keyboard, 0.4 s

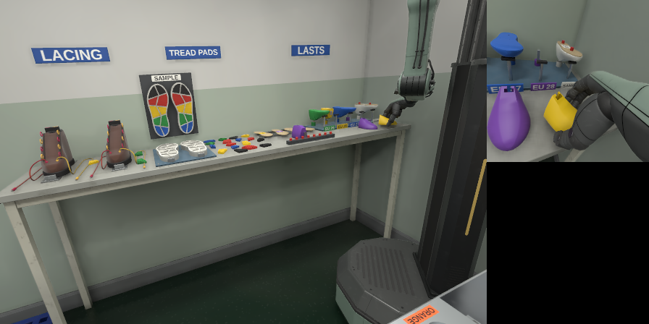R 817 258 1403, -32 92 22, 27 -13 95, 60, tips 19 16 148, 30 95 150, 8 94 150, -13 52 68. Base. Camera 1111, -2 31 95, 100 7 0

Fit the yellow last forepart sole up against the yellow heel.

> a2 r21 s1 k5 e1 l5 x15
